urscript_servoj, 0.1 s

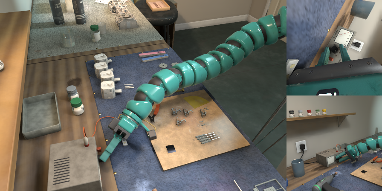R joints -11 21 -26 6 11 -12 24, 541 527 34, 17 89 -43, -40 46 79, 33. Torso joints 646. Camera 251 844 620, 35 -68 -64, -89 -45 0
servoj([-0.1930, 0.3600, -0.4583, 0.0991, 0.1911, -0.2084, 0.4208])
rq_move(179)
set_torso([0.646])

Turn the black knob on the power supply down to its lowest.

rq_move(213)
